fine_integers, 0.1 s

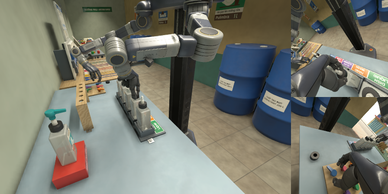R 456 -384 864, 0 0 -100, -51 86 1, 40, tips 15 19 124, 23 74 125, 6 74 125, -10 40 66, -22 39 60. L 468 187 947, -1 0 -100, 73 68 0, 23, tips 23 -27 124, 25 -68 126, 4 -63 124, -10 -43 56, -22 -42 51. Base. Camera 759 663 1222, -53 -71 -46, -79 62 -5
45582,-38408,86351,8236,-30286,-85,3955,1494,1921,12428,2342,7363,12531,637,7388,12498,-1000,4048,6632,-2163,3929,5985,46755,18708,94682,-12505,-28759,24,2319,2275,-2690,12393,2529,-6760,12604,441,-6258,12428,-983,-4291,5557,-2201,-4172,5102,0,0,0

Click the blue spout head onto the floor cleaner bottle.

45535,-38382,86207,8219,-30307,-105,3778,1494,2171,12428,2370,7304,12526,637,7321,12496,-1007,4061,6576,-2094,3931,5967,46679,18720,94719,-12512,-28739,7,835,1276,-4840,11643,2328,-5412,12205,597,-5607,12178,-991,-4310,5522,-2131,-4091,5173,3,5,0
